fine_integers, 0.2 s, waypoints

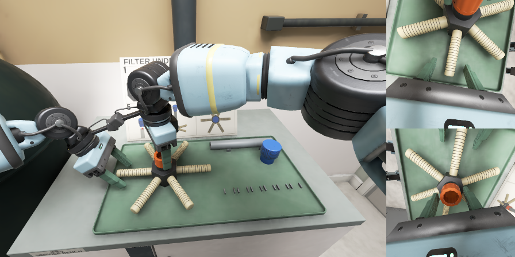R 550 41 90, 0 1 -100, 92 38 0, 58. L 553 156 32, -1 -50 -87, -100 2 -1, 66. Base. Head -6 37. Camera 213 -9 431, 80 -8 -60, -10 -100 0
55028,4123,8962,-17466,-26079,-90,5824,55344,15578,3233,19043,-19531,5142,6572,0,0,0,-988,6410

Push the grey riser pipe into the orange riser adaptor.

55102,3875,11236,-14127,-28091,101,5823,55344,15579,3798,19054,-19524,5145,6572,3,2,0,-983,6411
